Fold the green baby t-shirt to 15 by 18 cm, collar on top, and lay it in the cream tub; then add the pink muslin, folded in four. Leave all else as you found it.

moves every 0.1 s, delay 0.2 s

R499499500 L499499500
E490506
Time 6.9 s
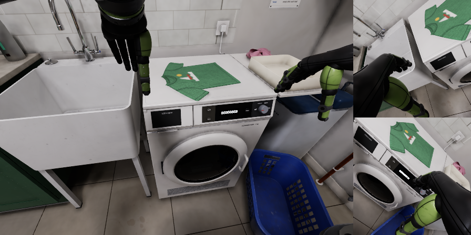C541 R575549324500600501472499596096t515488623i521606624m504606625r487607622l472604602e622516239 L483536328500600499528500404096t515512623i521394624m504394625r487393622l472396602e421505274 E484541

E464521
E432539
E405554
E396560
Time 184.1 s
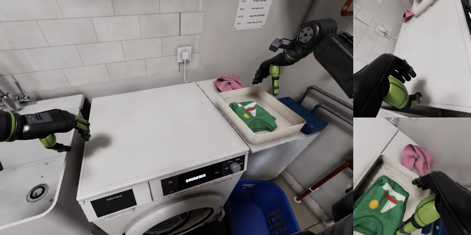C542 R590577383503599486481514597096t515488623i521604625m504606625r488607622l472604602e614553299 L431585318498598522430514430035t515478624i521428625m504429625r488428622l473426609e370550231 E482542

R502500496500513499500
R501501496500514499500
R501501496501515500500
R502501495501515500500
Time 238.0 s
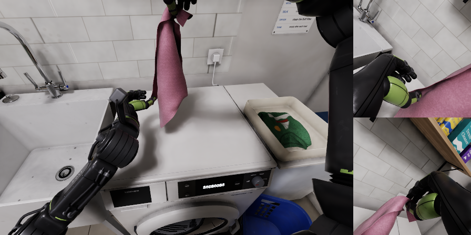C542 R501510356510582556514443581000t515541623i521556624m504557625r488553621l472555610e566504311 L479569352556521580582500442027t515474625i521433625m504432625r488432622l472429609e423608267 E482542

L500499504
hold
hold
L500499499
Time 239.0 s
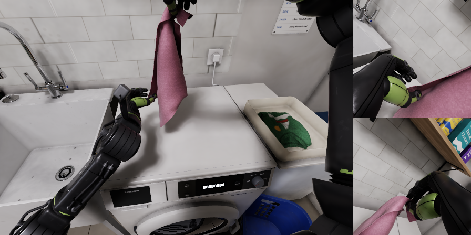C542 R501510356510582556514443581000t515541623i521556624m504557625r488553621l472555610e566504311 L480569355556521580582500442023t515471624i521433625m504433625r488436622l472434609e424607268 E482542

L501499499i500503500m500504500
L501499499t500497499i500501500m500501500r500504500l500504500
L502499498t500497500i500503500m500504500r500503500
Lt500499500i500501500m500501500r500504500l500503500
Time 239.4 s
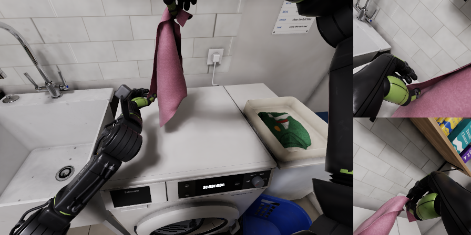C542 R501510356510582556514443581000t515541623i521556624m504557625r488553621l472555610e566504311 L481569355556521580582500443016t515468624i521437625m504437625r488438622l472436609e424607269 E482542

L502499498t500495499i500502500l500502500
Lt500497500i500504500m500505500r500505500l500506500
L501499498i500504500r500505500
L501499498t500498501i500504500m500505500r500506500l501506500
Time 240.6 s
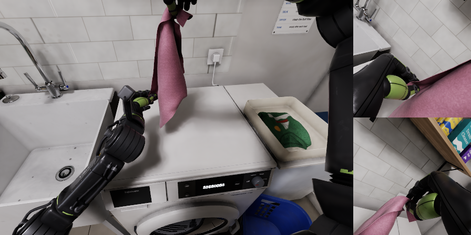C542 R501510356510582556514443581000t515541623i521556624m504557625r488553621l472555610e566504311 L482570354556521580582500442000t515461626i521448626m504450627r487453622l472451610e426607269 E482542

Lt502482493i499511496m501506496
Lt502481493
Li498511496
hold
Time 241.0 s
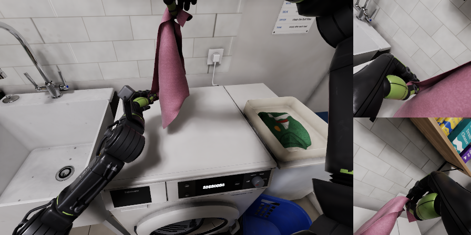C542 R501510356510582556514443581000t515541623i521556624m504557625r488553621l472555610e566504311 L482570354556521580582500442000t515460625i522449626m504450626r487453622l472451610e426607269 E482542

hold
hold
hold
hold
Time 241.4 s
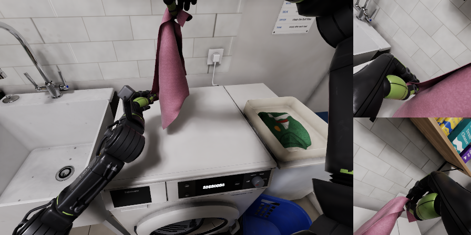C542 R501510356510582556514443581000t515541623i521556624m504557625r488553621l472555610e566504311 L482570354556521580582500442000t514460625i521449626m504451626r487453622l472451610e426607269 E482542

hold
hold
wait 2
R501499498500499500500 L497496497500501501500
R503499498500498500500e507497496 L494494494500502503500
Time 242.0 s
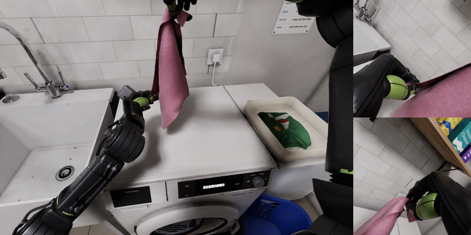C542 R501510356510582556514443581000t515541623i521556624m504557625r488553621l472555610e566504311 L482570354556521580582500442000t514460625i521449626m504451626r487453622l472451610e426607269 E482542

R504499498500497500500e511496494 L492492492500502505500
R505499497499497500500e512497494 L492490490499503506500
R506499497498496500500 L491489490499504507500
R508499497499496500500 L491487490499504508500
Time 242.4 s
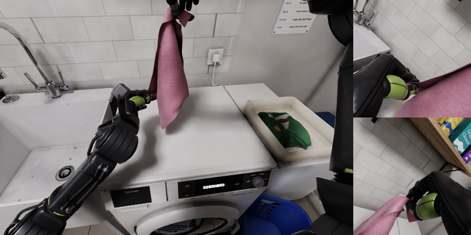C542 R503510355508582556512443581000t515541623i521556624m504557625r488553621l472555610e569503309 L479567352557525578580504440000t514460625i521449626m504450626r487453622l472451610e422606269 E482542

R508500497499496500500 L491487489499504508500
R509500496499496501500 L491486489499504509500
R509500496499495501500 L492486489499505509500e481483502
R510500496498495500500 L493486489499505509500
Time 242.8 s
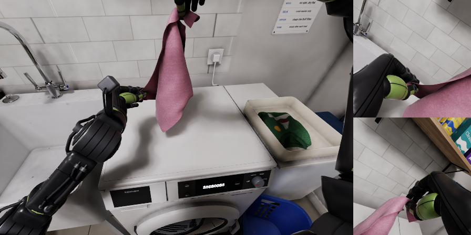C542 R506510355505583555507445583000t515541623i521556624m504557625r488553621l472555610e575504308 L476563348558533574575513435000t514460625i521449626m504450626r487453622l472451610e416601270 E482542

R510500496498496500500 L494486489499505509500
R509500496499496500500 L497487490499505509500
R510501496499496500500 L498487491499505509500
R511502496498496500500 L499486492499505509500
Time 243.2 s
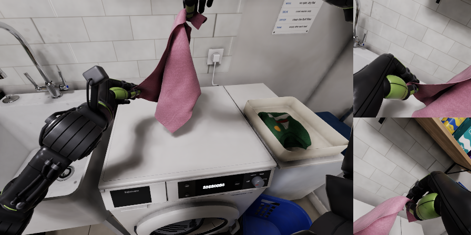C542 R510511353501585553501447585000t515541623i521556624m504557625r488553621l472555610e581507307 L473557343559542569568522430000t514460625i521449626m504450626r487453622l472451610e408594271 E482542

R512502496498496500500 L499486492498505509500
R513502496499496500500 L499486491498505510500
R513504495498496500500 L499485491499505510500
R514505494498496499500 L500485492499505510500
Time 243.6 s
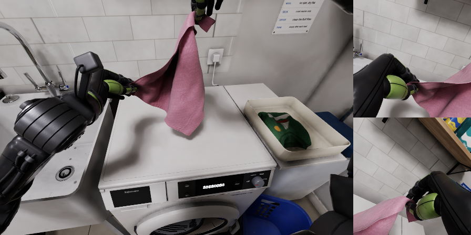C542 R515512352497586551496449586000t515541623i521556624m504557625r488553621l472555610e588510306 L472552340557552563558529424000t514460625i521449626m504450626r487453622l472451610e405586273 E482542

R514505494498496499500 L500486492499506511500e492477504
R514505495498496500500 L500486492499506511500
R514505495499497500500 L501485491498506510500
R513506494499497500500 L501485491498505510500
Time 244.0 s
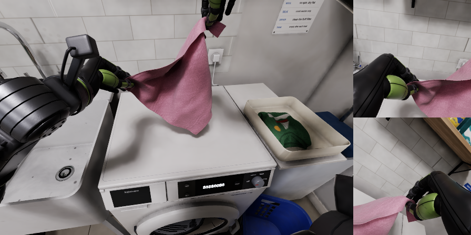C542 R521515350495587549490451587000t515541623i521556624m504557625r488553621l472555610e595515304 L472547337553562558547536419000t514460625i521449626m504450626r487453622l472451610e402577275 E482542

R512506493498496500500e516508491 L502485491499505510500
R511505493498497500500 L502486491499505510500
R511505492499497500500 L503486491499506510500
R510507492499497499500 L503486491499506510500
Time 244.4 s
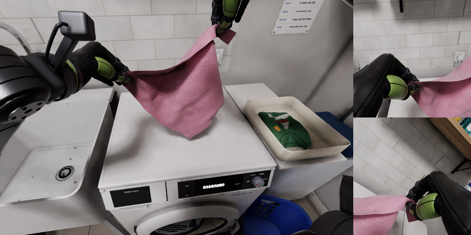C542 R527518348492588546486453587000t515541623i521556624m504557625r488553621l472555610e602520301 L473541333547571552534540415000t513460625i521449626m504450626r487453622l472451610e400568277 E482542

R510508492498497499500 L504484490499506511500
R510508491498497500500 L505484489499505511500
R511508490498497500500 L506485489499505510500
R510508490498497499500 L506485489498506510500
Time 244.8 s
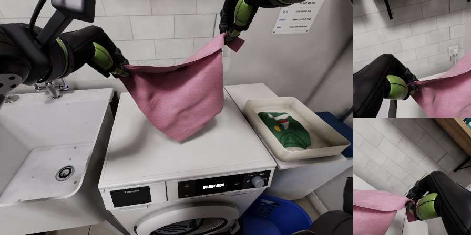C542 R532522345491589544481455587000t515541623i521556624m504557625r488553621l472555610e608524298 L474535329539579547519543412000t513460625i521449626m504450626r487453622l472451610e401558279 E482542

R508507491 L506486490498505510500
R507506492499498500500 L505488492499504508500
R505505493 L504490493500504506500
R503503495499499500500 L503493494500503505500
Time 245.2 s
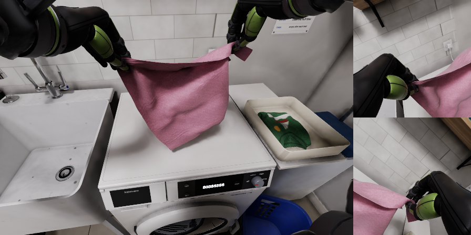C542 R536526341490590542478457588000t515541623i521556624m504557625r488553621l472555610e613529295 L477530325530586542506543410000t513460625i521449626m504450626r487453622l472451610e403548281 E482542

R501501496 L501496496
hold
hold
hold
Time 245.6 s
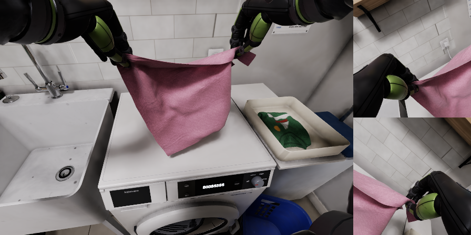C542 R538527340489591540477458588000t515541623i521556624m504557625r488553621l472555610e615531293 L478527324526588541500542409000t513460625i521449626m504450626r487453622l472451610e405544282 E482542

R500499499
hold
hold
L499499498
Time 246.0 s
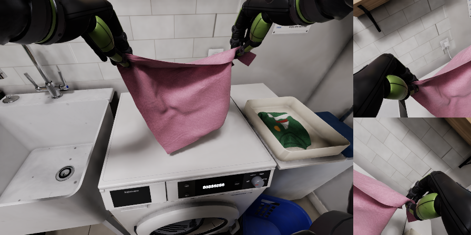C542 R538527340489591540477458588000t515541623i521556624m504557625r488553621l472555610e615531293 L478527324526587541500542409000t513460625i521449626m504450626r487453622l472451610e405544282 E482542

hold
hold
hold
hold
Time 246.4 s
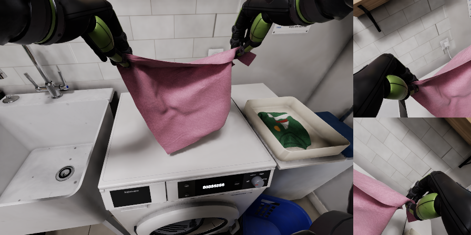C542 R538527340489591540477458588000t515541623i521556624m504557625r488553621l472555610e615531293 L478527324526587541500542409000t513460625i521449626m504450626r487453622l472451610e405544282 E482542

hold
hold
hold
hold
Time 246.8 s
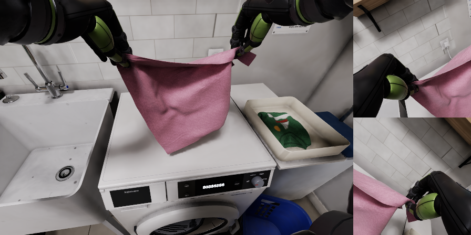C542 R538527340489591540477458588000t515541623i521556624m504557625r488553621l472555610e615531293 L478527324526587541500542409000t513460625i521449626m504450626r487453622l472451610e405544282 E482542

hold
hold
hold
R499501500500500502500 L499497500
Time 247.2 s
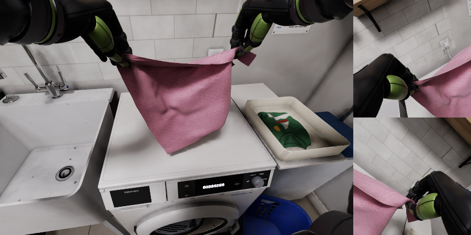C542 R538527340489591540477458588000t515541623i521556624m504557625r488553621l472555610e615531293 L478527324526587541500542409000t513460625i521449626m504450626r487453622l472451610e405544282 E482542

R498503502499500505500 L499495502500499501500
R499505504497500507500 L500493503
R499506505497500508500 L500493504501499501500
R497507505497500509500 L499492505502499502500
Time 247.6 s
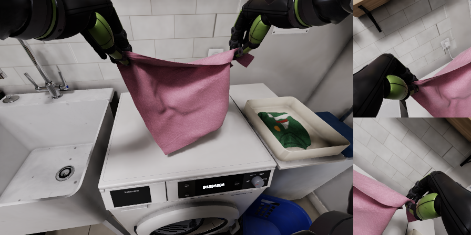C542 R537529341484591539479458588000t515541623i521556624m504557625r488553621l472555610e616533293 L478526325525588541500542409000t513460625i521449626m504450626r487453622l472451610e406543282 E482542

R496507505496500510500 L498491505
R496508506496500511500 L499491505501500502500
R497509507496500511500 L499491506501499502500
R497509507496500511500 L499490507501499502500
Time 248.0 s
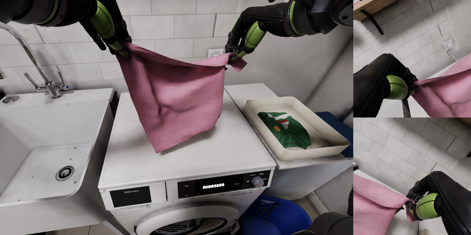C542 R536532344471590534485461591000t515541623i521556624m504557625r488553621l472555610e618537291 L477523328523588543500544410000t513460625i521449626m504450626r487453622l472451610e407540282 E482542

R496509507496500512500 L499489507502499502500
R495509507496500512500 L498488507502498502500
R495509507496500511500 L498488508502498502500
R495509507496500511500 L499488508501499502500
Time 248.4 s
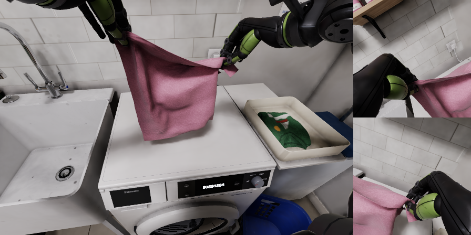C542 R534537347456585528491464593000t515541623i521556624m504557625r488553621l472555610e620541289 L477519331519587545500545411000t513460625i521449626m504450626r487453622l472451610e408537283 E482542

R494509506496500511500 L499488508501499502500
R492508506496500511500 L499488509502499502500
R490508506496500512500 L499488509502498502500
R489509506496501512500 L499488508502498503500e502485496
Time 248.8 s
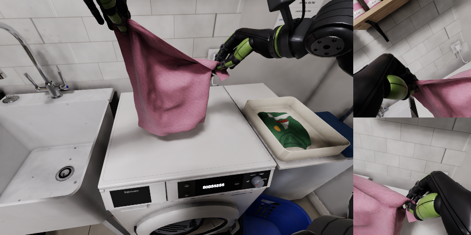C542 R531541351442578523497470595000t515541623i521556624m504557625r488553621l472555610e622545287 L477514336515587546500547412000t513460625i521449626m504450626r487453622l472451610e411533283 E482542

R488510506496501511500 L499488508502499503500e499480492
R486509506496500511500 L498487508502499502500e502484495
R485509506496500512500 L498488508501499502500
R486509505496500512500 L499489508501499502500
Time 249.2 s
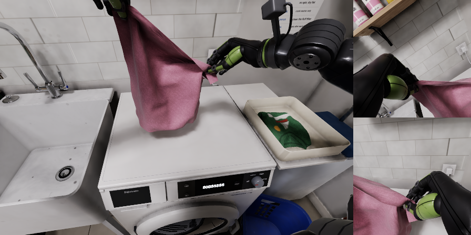C542 R526545354429568518502476597000t515541623i521556624m504557625r488553621l472555610e622547287 L476509341510587549500549413000t513460625i521449626m504450626r487453622l472451610e412527281 E482542

R486508504496500511500 L500489507502499502500
R487507503496500510500 L499488507502499502500
R487506502496500510500 L498489506502498502500
R487505502497500510500 L499490506
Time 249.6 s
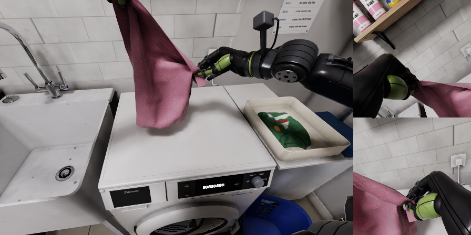C542 R519549356418555514505483598000t515541623i521556624m504557625r488553621l472555610e621548288 L476504345506586550500551414000t513460625i521449626m504450626r487453622l472451610e414523281 E482542

R487505502497500510500 L499491506501499502500
R486506502496500511500 L499492505501499502500
R486506501496501511500 L499492504
R485505500496500510500 L499492504501500501500
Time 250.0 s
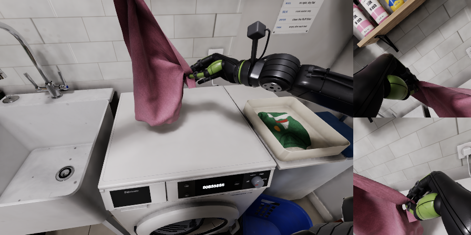C542 R513551358410542511507489599000t515541623i521556624m504557625r488553621l472555610e620549291 L476501348502586552500552414000t513460625i521449626m504450626r487453622l472451610e417520281 E482542

R485504500497500509500 L499493503501499501500
R487503500497500509500 L499495502501499501500
R489503500497500508500 L499496501
R491502500498501506500
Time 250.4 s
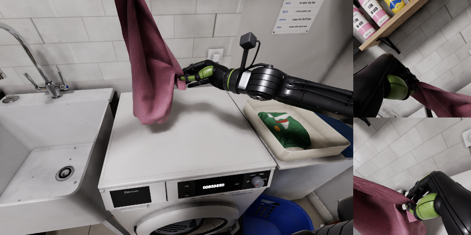C542 R507554359405529509508496600000t515541623i521556624m504557625r488553621l472555610e617551295 L476498351501585553500553415000t513460625i521449626m504450626r487453622l472451610e420518281 E482542

R493501499499500504500 L499498499
R496500498499500502500
hold
hold
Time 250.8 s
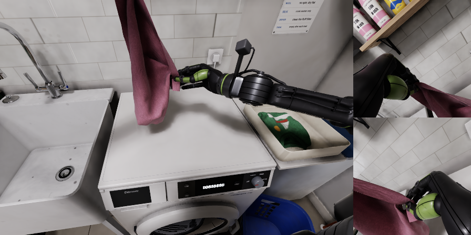C542 R504555359403521508508500600000t515541623i521556624m504557625r488553621l472555610e615553297 L476497351500585553500553415000t513460625i521449626m504450626r487453622l472451610e420518281 E482542

hold
hold
Rt501501500i500499500r499501500l500501500
Rt500496501i500502500m500502500r499505500l500505500
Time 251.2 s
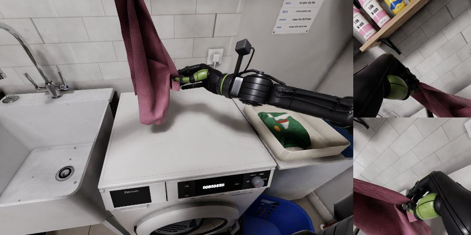C542 R503555359403521508509500600000t515541623i521556624m504557625r488553621l472555610e615553298 L476497351500585553500553415000t513460625i521449626m504450626r487453622l472451610e420517281 E482542

Rt500492502i500504501m500504501r500508500l501506500
Ri500504501r500507500l500506500
Rm500502500l500504500
Rt500498500
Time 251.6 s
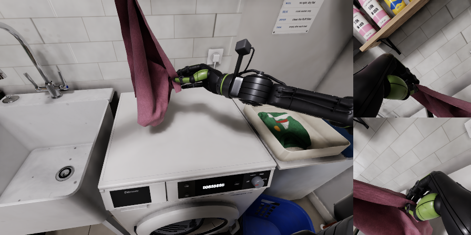C542 R503555359403521508509500600008t515536624i521559625m504559625r487559621l472560610e615553298 L476497351500585553500553415000t513460625i521449626m504450626r487453622l472451610e420518281 E482542

Ri500501500
Rt500496500i500504500m500503500r500503500l500504500
hold
hold
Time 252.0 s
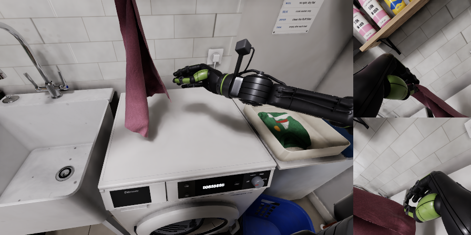C542 R503555359403521508509500600013t515533625i521561626m504561625r487561621l472563610e615553298 L476497351500585553500553415000t513460625i521449626m504450626r487453622l472451610e420518281 E482542

Rr500501500
Rt500497500i500503500m500504500r500504500l500503500
Ri500503500
hold
